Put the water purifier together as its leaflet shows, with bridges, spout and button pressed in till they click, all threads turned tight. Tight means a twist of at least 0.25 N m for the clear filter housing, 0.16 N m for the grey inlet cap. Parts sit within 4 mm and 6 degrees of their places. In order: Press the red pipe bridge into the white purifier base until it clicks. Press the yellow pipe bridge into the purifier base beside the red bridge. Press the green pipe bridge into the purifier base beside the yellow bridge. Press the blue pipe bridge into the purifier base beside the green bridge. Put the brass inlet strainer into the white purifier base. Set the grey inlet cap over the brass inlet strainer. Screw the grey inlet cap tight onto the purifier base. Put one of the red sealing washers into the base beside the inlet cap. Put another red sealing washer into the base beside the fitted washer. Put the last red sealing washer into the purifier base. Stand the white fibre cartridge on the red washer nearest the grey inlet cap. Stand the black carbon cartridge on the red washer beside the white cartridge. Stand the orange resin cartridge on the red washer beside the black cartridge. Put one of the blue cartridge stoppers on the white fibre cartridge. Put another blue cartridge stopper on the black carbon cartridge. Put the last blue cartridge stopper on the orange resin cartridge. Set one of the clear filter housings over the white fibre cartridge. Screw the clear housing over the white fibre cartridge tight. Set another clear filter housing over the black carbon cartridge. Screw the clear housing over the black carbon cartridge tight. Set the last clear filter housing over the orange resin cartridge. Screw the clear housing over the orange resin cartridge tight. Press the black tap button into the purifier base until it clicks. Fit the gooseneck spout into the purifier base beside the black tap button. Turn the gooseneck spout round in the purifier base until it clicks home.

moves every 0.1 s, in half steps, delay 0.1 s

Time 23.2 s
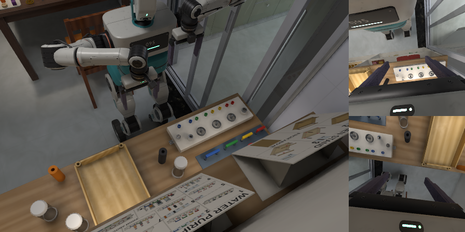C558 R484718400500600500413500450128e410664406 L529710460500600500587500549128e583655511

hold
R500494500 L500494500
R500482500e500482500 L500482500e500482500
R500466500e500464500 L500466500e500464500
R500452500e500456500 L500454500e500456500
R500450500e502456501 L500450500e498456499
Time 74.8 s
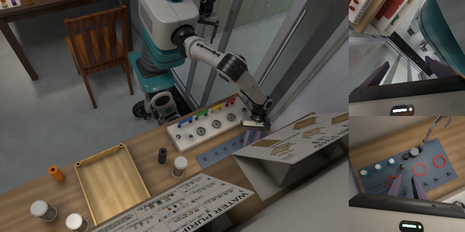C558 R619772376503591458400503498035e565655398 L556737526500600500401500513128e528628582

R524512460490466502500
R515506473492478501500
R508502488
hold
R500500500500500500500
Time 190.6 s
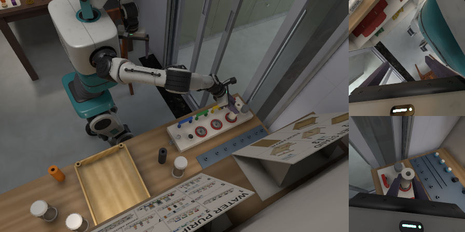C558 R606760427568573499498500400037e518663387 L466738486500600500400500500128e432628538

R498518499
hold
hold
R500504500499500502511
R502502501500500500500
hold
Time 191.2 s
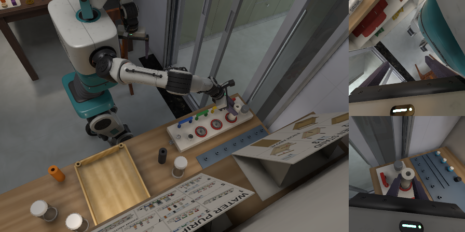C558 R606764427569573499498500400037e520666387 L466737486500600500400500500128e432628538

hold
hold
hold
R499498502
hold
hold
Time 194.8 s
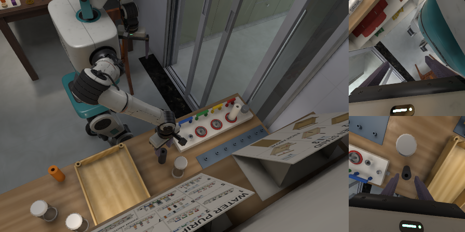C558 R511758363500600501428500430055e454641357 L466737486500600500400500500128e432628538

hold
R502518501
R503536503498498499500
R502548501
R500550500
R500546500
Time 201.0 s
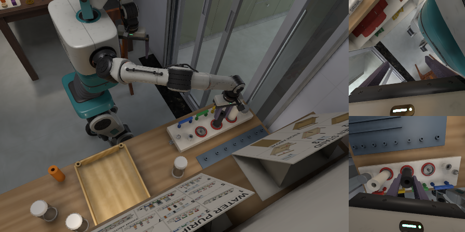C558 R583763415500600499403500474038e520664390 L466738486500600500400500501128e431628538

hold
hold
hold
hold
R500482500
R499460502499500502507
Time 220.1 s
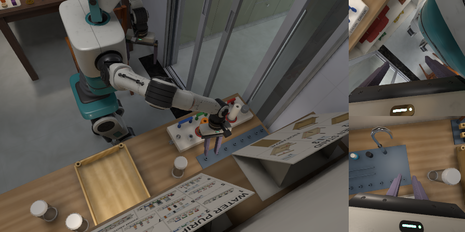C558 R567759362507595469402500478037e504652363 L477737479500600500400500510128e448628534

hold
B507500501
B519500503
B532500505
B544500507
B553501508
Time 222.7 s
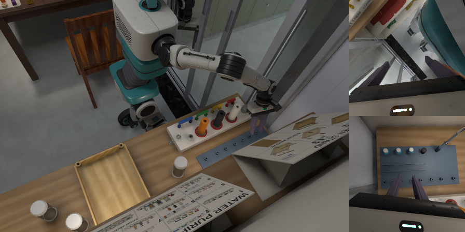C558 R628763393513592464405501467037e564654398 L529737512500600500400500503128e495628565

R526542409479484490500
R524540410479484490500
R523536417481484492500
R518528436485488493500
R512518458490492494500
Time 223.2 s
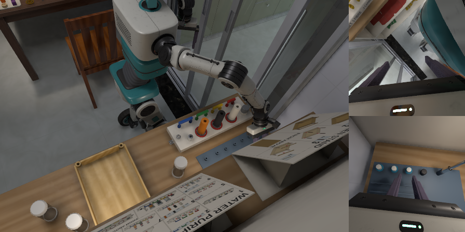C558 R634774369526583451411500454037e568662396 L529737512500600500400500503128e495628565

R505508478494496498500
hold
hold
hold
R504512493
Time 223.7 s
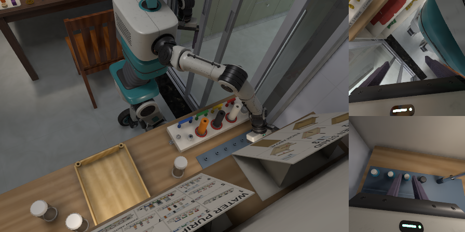C558 R636777363530580448413500450037e568665395 L529737512500600500400500503128e495628565

R509524484
R508528481
R509524484e507524498
R505514491500500497500
hold
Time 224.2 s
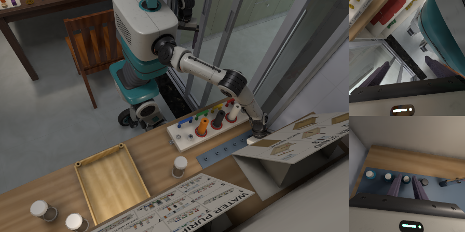C558 R638783359530580447413500451037e569671394 L529738511500600500400500503128e495628565

hold
R500498500500500500477
hold
hold
hold
hold
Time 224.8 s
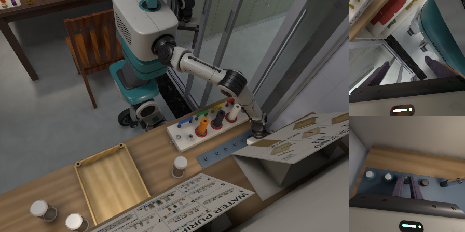C558 R638782359531579447413501450020e570671394 L529737512500600500400500503128e495628565

hold
R500500500500500500493
R500500500500500500504
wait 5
R502478501500502500500
R499456504500506500500
R491440511500520500500
R480436517500538500500
R472428529499554502500
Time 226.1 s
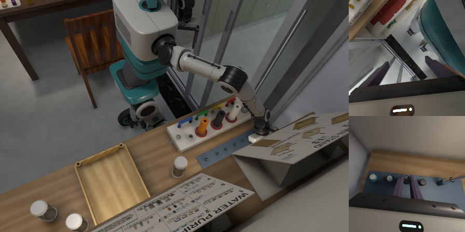C558 R637774360527579445410501457020e569665395 L529737512500600500400500503128e495628565

R465420538499566502500
R460424550500572503500
R458434561502574501500
R456452576500574500500
R453464589499574502500
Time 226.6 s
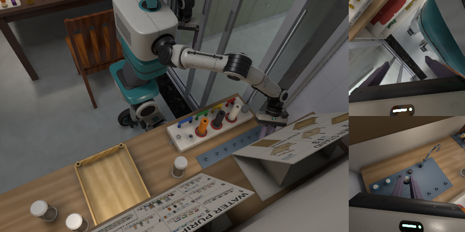C558 R628755372491580440401501516020e572658405 L529737512500600500400500503128e495628565

R452472596500572503500
R454474600502572501500
R454476600500574500500
R455476601500574500500
R458476601500572500500
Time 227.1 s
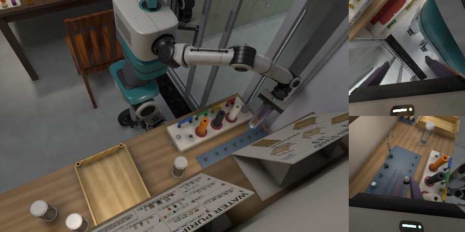C558 R615746398455579460434500575020e579659416 L529737512500600500400500503128e495628565

R461476598502570501500
R467478588502564501500
R473482574500554500500
R480488554500538500500
R487492534502526501500
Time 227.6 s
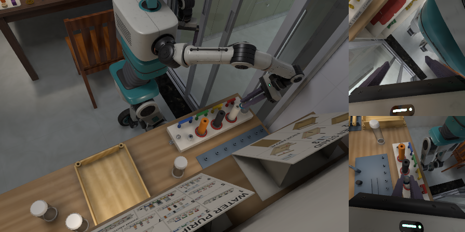C558 R605740423440579493489500599020e578657416 L529737512500600500400500503128e495628565

R494498516502514501500
R499500504
hold
hold
R497516497
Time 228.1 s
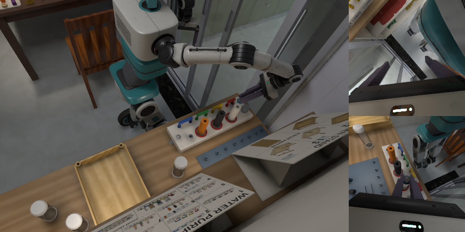C558 R604739428439579501501500600020e577656415 L529737512500600500400500503128e495628565

R495534496500500497500
R497540497
R498538499
R498534499
R500528500
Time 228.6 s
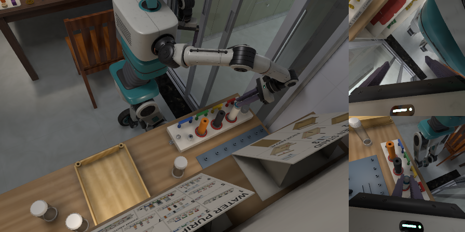C558 R603748427440580501501500600020e578658415 L529737512500600500400500503128e495628565

R500516500
hold
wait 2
R500502500500500500511
R499500502
hold
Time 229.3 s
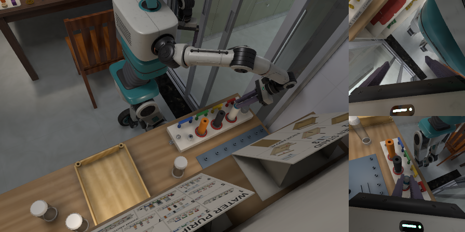C558 R603750427439579500501500600020e579660415 L529738512500600500400500503128e495628565

hold
hold
hold
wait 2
R500478500498500499507
R501458498498498499500
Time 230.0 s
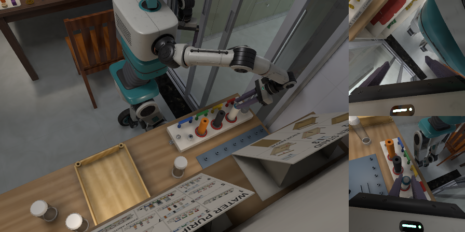C558 R602750427439580500501500600031e579660415 L529737512500600500400500503128e495628565

R506450490500486500500
R512458476502470501500
R521482460500452500500e509492526
R527508450500438500500
R531518445500430500500
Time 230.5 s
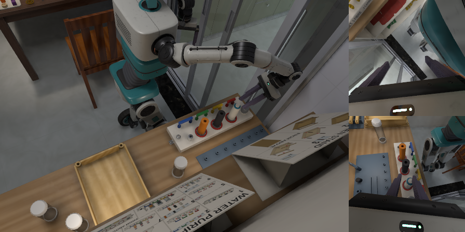C558 R606741421442580484474500596038e578655417 L529737511500600500400500503128e495628565

R534520445500430500500
R534520445500430500500
R536520446500430500500e491498479
R536518449500430500500e486498467
R539518452500430500500
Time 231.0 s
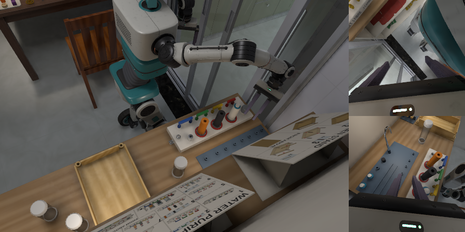C558 R615746406464580452420500559038e578655418 L529737512500600500400500503128e495628565

R539518452498430499500
R539518452501432498500
R540518453501432498500
R539520454500430500500
R539520457500430500500
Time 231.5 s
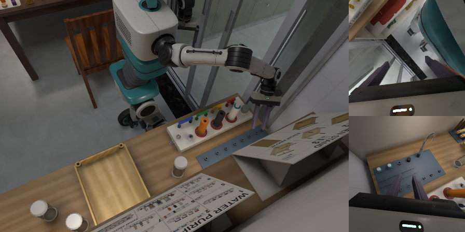C558 R626751393502580440400500497038e571653408 L529738511500600500400500503128e495628565

R541518459500432500500
R540520460500434500500
R540528460500436500500
R545546457498450499500
R549564452498466499500
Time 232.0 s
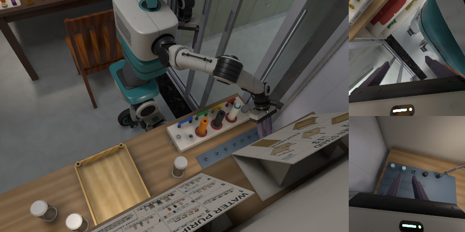C558 R637758381536580453421500439038e560654394 L529737512500600500400500503128e495628565

R548574454500482500500
R541572459
R530556468
R521538476500500497500
R512518486
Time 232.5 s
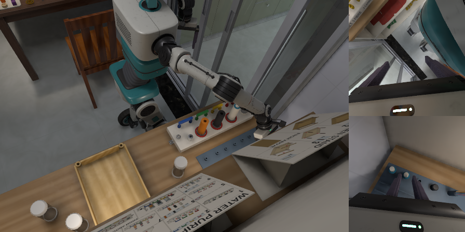C558 R648776370542580457429500430038e564673387 L529737512500600500400500503128e495628565

R504506495
hold
hold
R510512495500502500500e507514504
R518522489
R517528486
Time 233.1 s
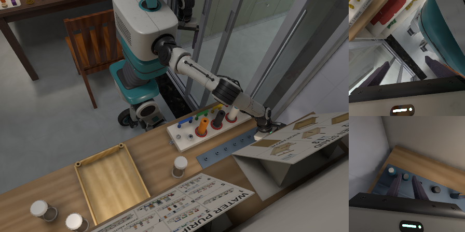C558 R650778370542580457429500430038e565676387 L529738512500600500400500503128e495628565

R515524486
R509514492
R504504498
hold
R499500502500500500477
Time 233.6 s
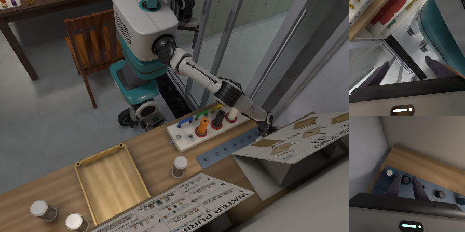C558 R653783367542580457428500430038e567680389 L529737512500600500400500503128e495628565

hold
hold
hold
hold
hold
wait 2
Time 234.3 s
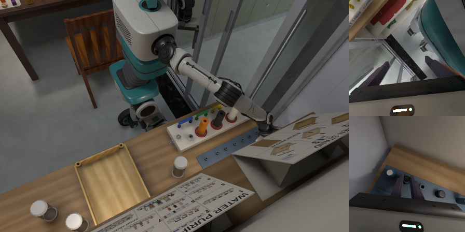C558 R652783367542580457428500430020e567680389 L529737512500600500400500503128e495628565

hold
hold
R500478500500502500493
R495458503500502500504
R470450516500508500500e482458493
R442452527500516500500e485434505
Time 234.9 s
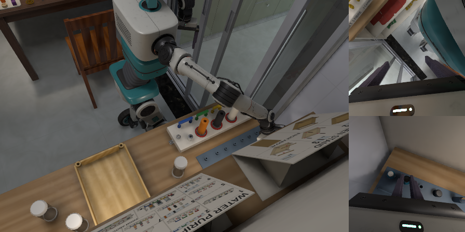C558 R651777368541580457427500431020e565678387 L529738511500600500400500503128e495628565

R426450534499522502500
R415454538499526502500
R411454539499526502500
R410454541499526502500
R410454541500526503500
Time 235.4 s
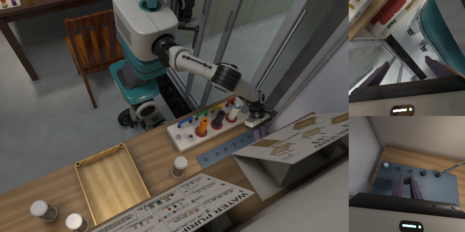C558 R630764378532579448415501448020e560660390 L529738511500600500400500503128e495628565

R411454542502526501500
R410454544500528500500
R410454544499528502500
R411454545500526503500
R411454545500526503500e475456520
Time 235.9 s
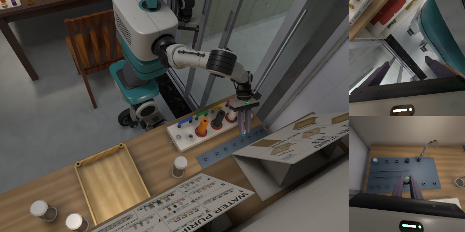C558 R606751390519580442405501470020e553646394 L529738512500600500400500503128e495628565

R413454546499526502500e475468510
R416458549499526502500e479494490
R432466563500526503500e505514488
R453476573500526503500
R475490566499522502500
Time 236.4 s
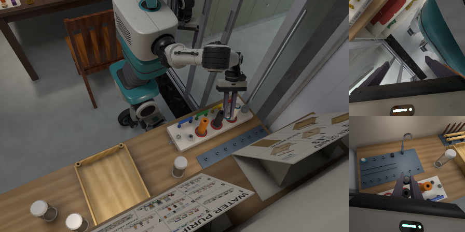C558 R585740404505580440400500493020e547641395 L529737511500600500400500503128e495628565

R490498549500514500500
R498500527
R499500510502502501500
hold
hold
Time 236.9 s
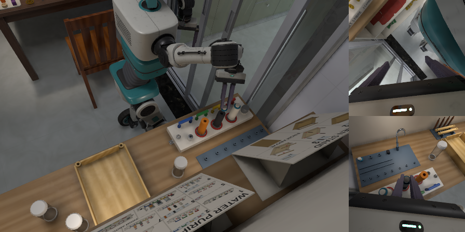C558 R583739413499580439400500502020e555642400 L529737511500600500400500503128e495628565

R501518498
R501534498501500498500
R502540501
R500540503
R502536501
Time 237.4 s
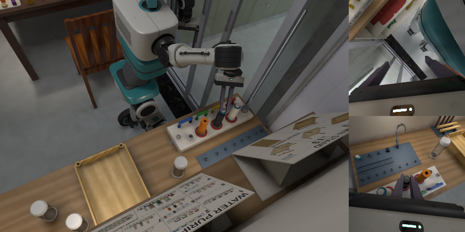C558 R583746413499580440400500502020e558644401 L529737511500600500400500503128e495628565

R502528501
R500514500
R500504500
hold
hold
R500502500501500498510
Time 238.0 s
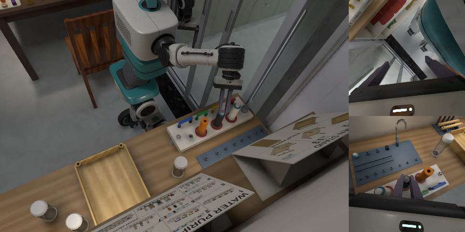C558 R583750413499580439400500502020e562647402 L529737512500600500400500503128e495628565

R502502501
hold
hold
hold
hold
hold
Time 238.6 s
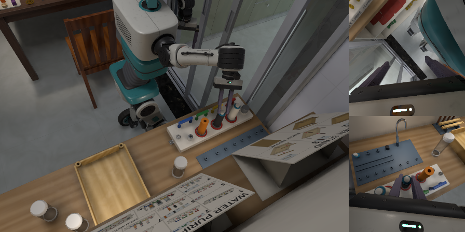C558 R583751413500580440400501502030e562647402 L529737512500600500400500503128e495628565

hold
R499484492500500500507
R501470480
R508480451500494500500
R523500427499488502500
R555520436499474502500
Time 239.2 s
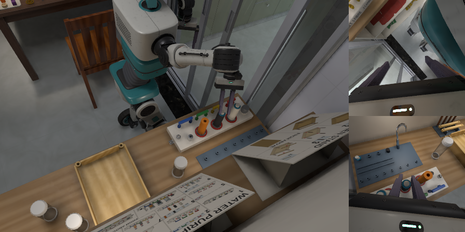C558 R584747408501580440400501500031e556645397 L529737512500600500400500503128e495628565

R585532457498460499500
R600536470498452499500e513516498
R603538475498450499500
R603538478498448499500
R603538478500448500500
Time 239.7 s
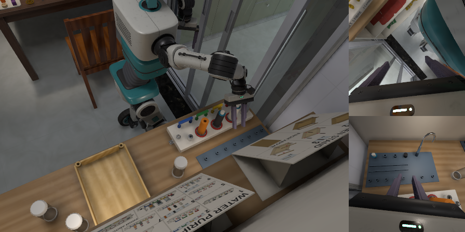C558 R606755395521580443406500466037e555649393 L529738512500600500400500503128e495628565

R602538479500448500500
R603538481500450500500
R602538479498452499500
R600538478500454497500
R596538474501462498500
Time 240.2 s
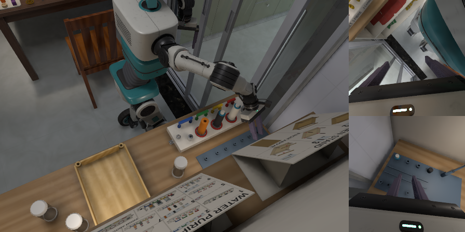C558 R633765389544580458431499427037e558658389 L529737512500600500400500503128e495628565

R593536469500472500500
R585534465498484499500e527564497
R577532463500492497500e527562502
R558526466e525548508
R541518474e522534511
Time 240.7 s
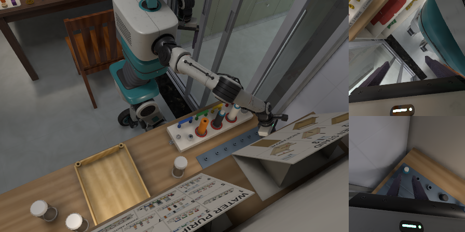C558 R657774381552580469449499414037e565674388 L529737512500600500400500503128e495628565

R523508488
hold
R503500500500500500500
hold
hold
